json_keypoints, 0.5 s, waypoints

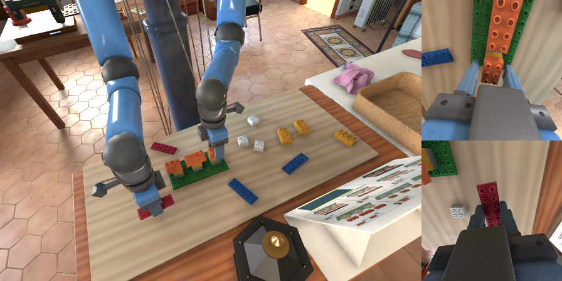R 542 -275 885, 0 -1 -100, 100 5 0, 31. L 439 -48 870, 0 -1 -100, -100 5 0, 48. Base. Camera 857 -210 1432, -62 22 -75, 41 91 -7
{"right": {"points": [541.9, -273.9, 1004.5, 517.0, -275.9, 884.5, 567.5, -273.5, 884.6]}, "left": {"points": [439.3, -46.7, 989.5, 405.4, -45.9, 869.5, 472.9, -49.5, 869.5]}, "base": [0.0, 0.0, 0.000]}

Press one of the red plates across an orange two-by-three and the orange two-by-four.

{"right": {"points": [452.8, -185.3, 1027.5, 442.0, -185.9, 907.5, 462.0, -186.7, 907.4]}, "left": {"points": [435.0, -37.9, 1020.7, 400.9, -37.1, 900.7, 468.5, -40.7, 900.6]}, "base": [-0.1, 0.0, 0.000]}
